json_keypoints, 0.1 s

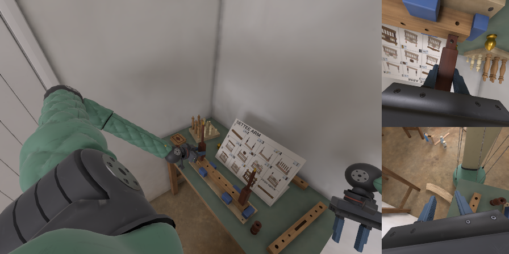R 590 -131 248, -62 -26 -74, -39 92 0, 46. L 604 515 139, 90 -11 -42, 12 99 0, 34. Base. Camera 120 69 833, 53 59 -62, 74 -67 0
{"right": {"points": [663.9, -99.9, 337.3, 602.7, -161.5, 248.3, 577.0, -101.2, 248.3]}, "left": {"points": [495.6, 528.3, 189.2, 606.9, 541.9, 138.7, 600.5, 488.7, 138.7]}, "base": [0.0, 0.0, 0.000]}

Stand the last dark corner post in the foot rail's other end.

{"right": {"points": [664.1, -99.7, 337.2, 602.9, -161.4, 248.1, 577.3, -101.0, 248.1]}, "left": {"points": [496.0, 528.3, 183.3, 606.7, 537.0, 132.9, 601.6, 493.9, 132.9]}}
